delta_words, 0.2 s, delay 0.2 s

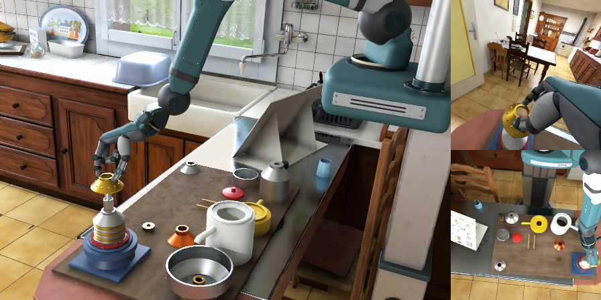R -249 503 998, -20 88 -43, -91 0 42, 18, tips 16 23 124, 16 68 125, 7 44 63. Camera 750, 2 39 92, 100 -6 0

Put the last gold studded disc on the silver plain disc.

R down 56 tipaway 0 close 15t501510498i501490498m500500500
